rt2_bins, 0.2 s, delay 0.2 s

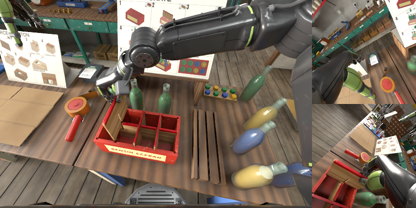R 388 139 259, 4 4 -100, 21 98 5, 0, tips 14 38 124, 24 53 125, 5 54 126, -10 43 56, -22 42 51. L 522 388 416, 0 0 -100, -100 -1 0, 96, tips 15 12 123, 21 -106 124, 4 -106 125, -13 -107 122, -28 -104 102. Base. Head 0 52. Camera 99 3 601, 62 0 -79, 0 -100 0

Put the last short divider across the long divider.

0 128 128 124 128 128 128 255 129 129 128 128 128 128 128 128 128 128 128 128 128 128 128 128 128 128 128 128 128 0 128 128 128 128 128 128 128 128 128 128 128 128 128 128 128 128 128 128 128 128
